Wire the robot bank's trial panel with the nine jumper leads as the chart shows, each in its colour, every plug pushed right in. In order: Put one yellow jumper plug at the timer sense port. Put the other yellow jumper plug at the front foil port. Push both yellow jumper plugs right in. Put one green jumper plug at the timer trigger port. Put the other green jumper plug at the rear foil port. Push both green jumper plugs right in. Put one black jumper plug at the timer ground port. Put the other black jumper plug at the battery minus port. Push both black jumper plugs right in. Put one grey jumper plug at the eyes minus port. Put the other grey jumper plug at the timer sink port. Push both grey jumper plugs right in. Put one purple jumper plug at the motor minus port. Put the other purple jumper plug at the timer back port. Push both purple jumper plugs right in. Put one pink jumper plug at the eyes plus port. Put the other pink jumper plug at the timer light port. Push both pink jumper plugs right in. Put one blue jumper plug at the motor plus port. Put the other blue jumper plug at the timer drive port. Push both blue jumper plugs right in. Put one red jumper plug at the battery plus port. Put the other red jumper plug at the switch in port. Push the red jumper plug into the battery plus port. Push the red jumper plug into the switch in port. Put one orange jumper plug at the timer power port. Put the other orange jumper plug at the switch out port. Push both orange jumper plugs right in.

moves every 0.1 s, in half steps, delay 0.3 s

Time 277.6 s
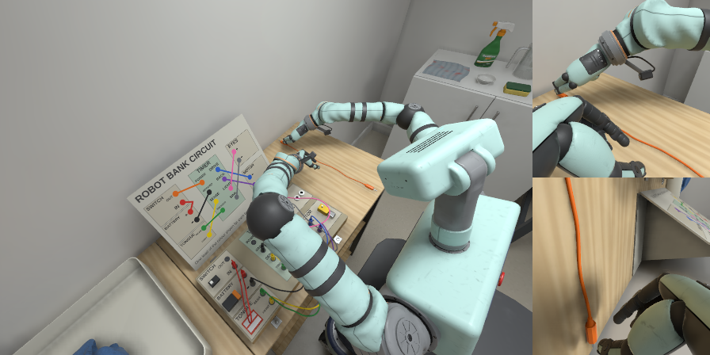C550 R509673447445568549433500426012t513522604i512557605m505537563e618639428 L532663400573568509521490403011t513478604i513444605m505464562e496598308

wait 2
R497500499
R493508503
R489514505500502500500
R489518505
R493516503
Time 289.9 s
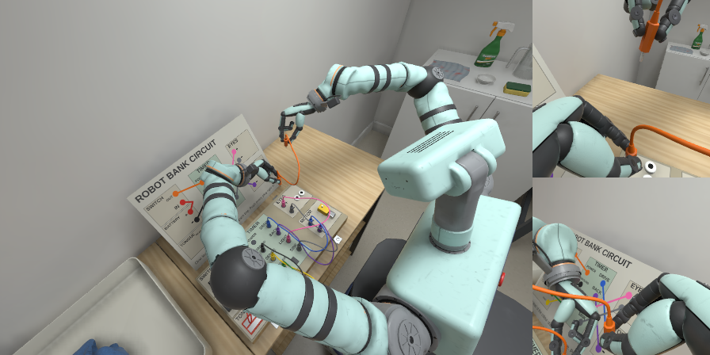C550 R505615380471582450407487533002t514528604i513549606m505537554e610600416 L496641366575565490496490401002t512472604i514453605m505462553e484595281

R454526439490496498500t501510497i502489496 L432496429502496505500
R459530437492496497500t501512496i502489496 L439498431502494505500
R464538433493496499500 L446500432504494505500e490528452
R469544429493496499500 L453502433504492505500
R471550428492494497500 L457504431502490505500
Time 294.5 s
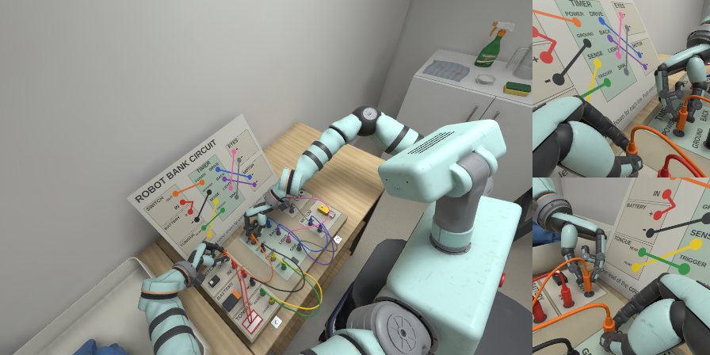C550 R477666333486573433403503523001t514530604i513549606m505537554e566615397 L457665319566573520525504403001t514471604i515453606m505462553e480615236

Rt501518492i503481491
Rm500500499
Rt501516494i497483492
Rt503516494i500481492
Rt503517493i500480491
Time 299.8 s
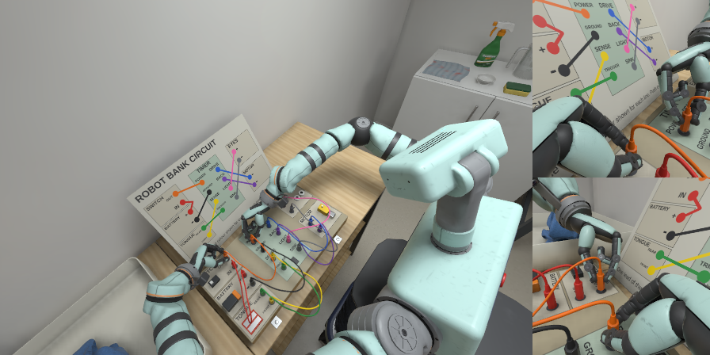C550 R477667332494573432400500508000t515532604i515549605m506537553e565624399 L457666319564573524535500406001t514470604i513452605m506462553e481615233

R498506501502462499500 L502506505498540501500
R498506501500460500500 L503506503498530501500
R497506499500460500500 L503506497500500500500
R499506498500470500500 L504504494500472500500t499478490
R503506497500500500500 L503504492498462501500
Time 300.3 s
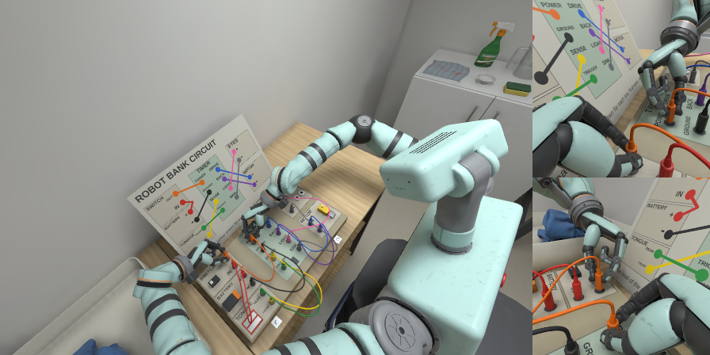C550 R477667332500574432400500499000t515531604i515549605m506537553e563631399 L457666319568573501501500400001t515471604i514453605m506462553e475616247

R505506498502528499500 L503506492498462501500
R506506499502538499500e515432509 L504504494500460500500
R506506499500538500500 L503502497500468500500
R506506499500536500500 L502502499500496500500
R506508499502534499500 L501502502500520500500
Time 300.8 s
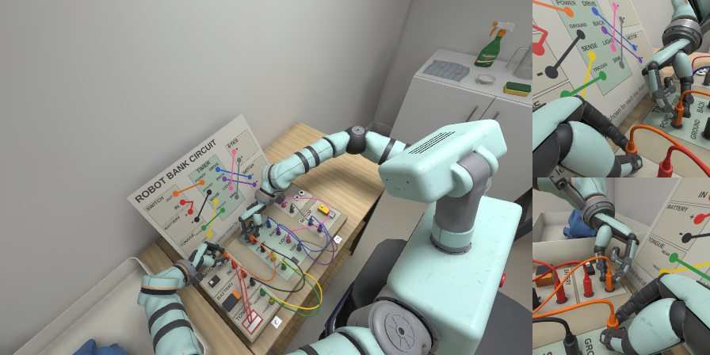C550 R477667332505573432400500493000t515531604i515549605m506537553e563633398 L457667319566573516523500403001t514471604i514453605m506462553e479615237

R505506502501522497500 L501502502500520500500
hold
L503502501
hold
hold
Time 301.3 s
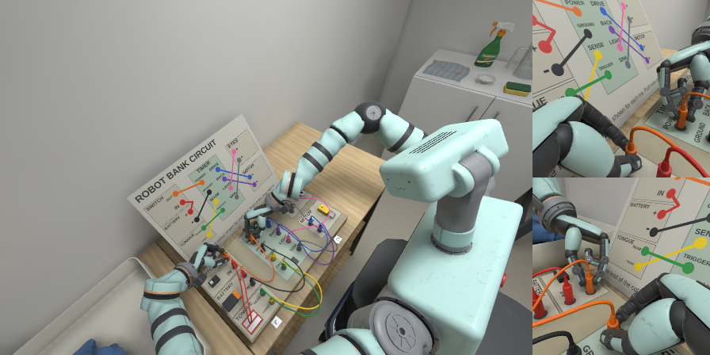C550 R477667332484573433403500523000t515531604i515549605m506537553e565608391 L457667318566573518525501403001t513471604i514453605m506462553e479615236

R502504499502488499500e496540521
R501504497500474500500
R502504499500466500500
R500502500500464500500
R499502498500462500500
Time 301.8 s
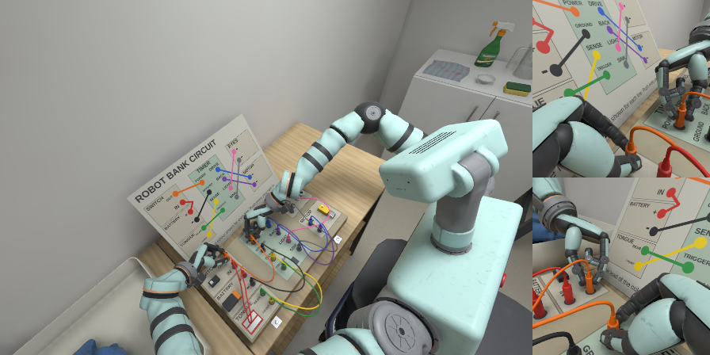C550 R477667332489574433402500517000t515531604i515549605m506537553e565616396 L457667319566573517525501403001t513471604i514453605m506462553e479616236

R499502498500460500500
R502502499498478501500
R504502500498510501500
R507502501500532500500
R507502501502538499500
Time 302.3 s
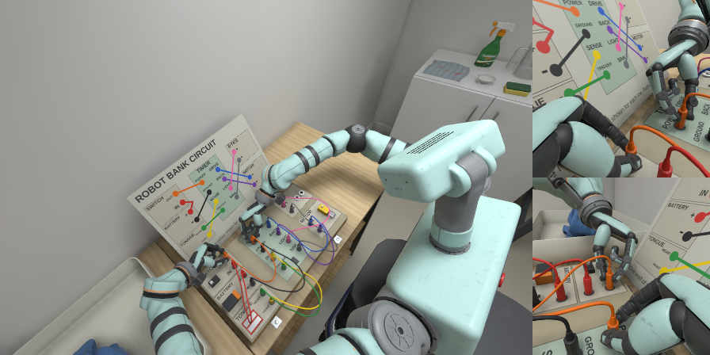C550 R477668332511573433401501484000t514531604i515549605m506537553e562636397 L456667319566573517525501403001t513471604i514453605m506462553e479616236

R506502499502540499500
R506502499500538500500e504396465
R506502499500522500500
R504502498502494499500
R500502500502474499500t501521490i503479490m500500499
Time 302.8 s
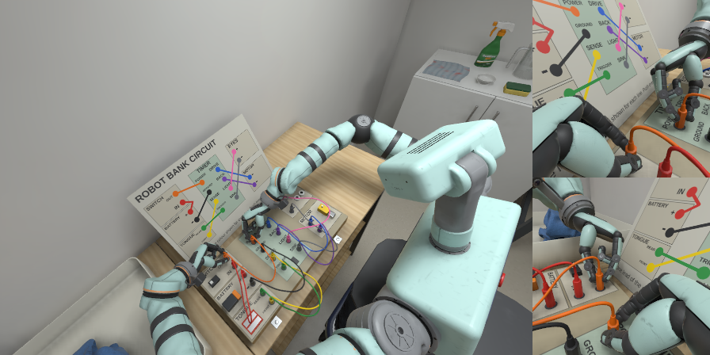C550 R477668332493573432401500510000t514531604i515549605m506537553e565621398 L457667319566573517525501403001t513471604i514453605m506462553e479616236

R498502501500464500500t501523490i503478489
R500502500500462500500t501523489
R500504500500460500500
R500502500498470501500
R504502500498500501500
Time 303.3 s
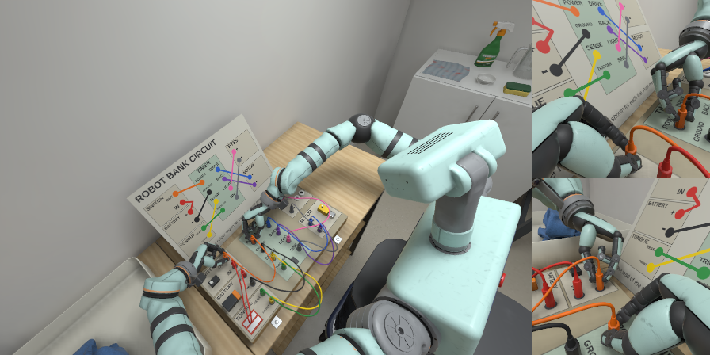C550 R477668332498574432400501503000t514531604i513549605m506537553e564626399 L457667319566573517525501403001t513471604i514453605m506462553e479616236

R506504499500526500500
R506504499502538499500
R506504499502538499500e511408491
R506504499502534499500
R507504501502532499500e503394451
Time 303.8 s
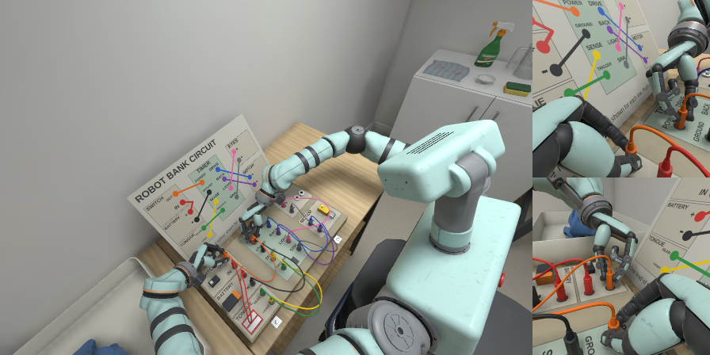C550 R477668332505573432400500493000t514531604i514549604m506537552e563633399 L457667319566573517525501403001t513471604i514453605m506462553e479616236

R507504501500522500500
R505504502500510500500e499470477
Re497490488
hold
Rt502522490i504479490 Li504520490
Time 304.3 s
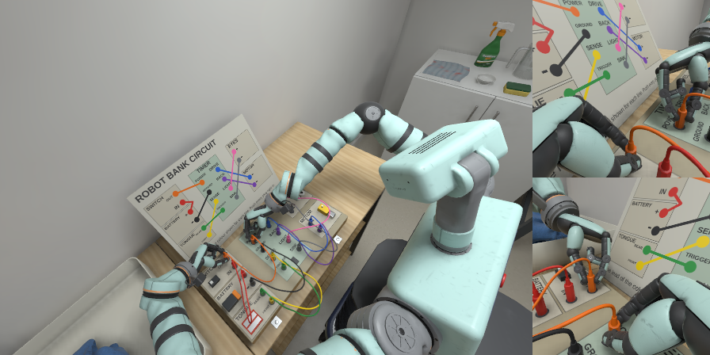C550 R477668332484573433403500523000t513531604i514549605m506537552e565607390 L457667319566573517525501403001t513471604i514453605m506462553e479616237

Rt501511496i502489496 Lt500489496i502510496
Rt500499500i501500500 Lt500501500i500500501
R504502500i500501500 Li500499500
R504502500t499499500i499501500 Lt500501500i500499500
Rt499499500i499502500 Lt500502500i500499499
Rt500498500i500503500 Lt499503500i499497500
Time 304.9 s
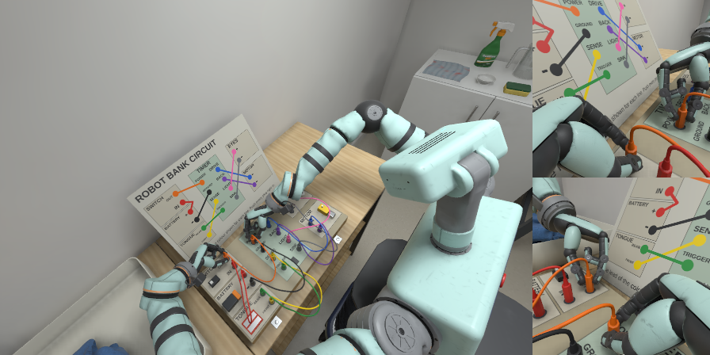C550 R477668332484573434403500523002t513530604i514550605m506537552e565606390 L456667319566573517525501403003t514472604i514451606m506462553e479615237

Rt500494500i500505500m500500502 Lt499505500i499494500m500500503
Rt500494500i500503500m500498506 Lt499503500m500501505
Ri499502500m500499507 Lm500503505
Rt500499500m500499506 Lm500501505
Rm499501503 Lm500499503
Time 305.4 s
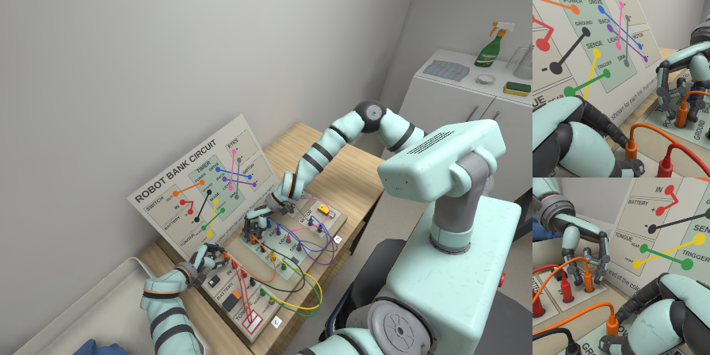C550 R477668332484573434403500524009t513525604i514555605m506537553e565606390 L456668319566573517525500403010t513476604i513446605m506462555e479616236

R505498498m499500502 L503494501m500499503
R506494499m500500502e501502502 L502492499
R505490502m500500502e501502502 L499488498
R508482508e506506513 L495480498
R511472515e512510523 L489472496m499500501
